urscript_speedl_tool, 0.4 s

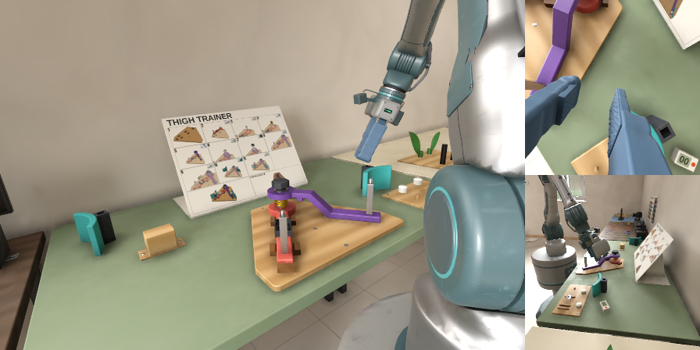R 255 182 717, -39 92 7, 26 4 97, 38. Base. Camera 321, -2 29 96, 100 7 0

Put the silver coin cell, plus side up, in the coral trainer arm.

speedl(in_tool([-0.218, 0.092, -0.069, 0.25, 0.50, -0.17]), a=5)
rq_move(146)
set_base([0.000, 0.000, 0.000])
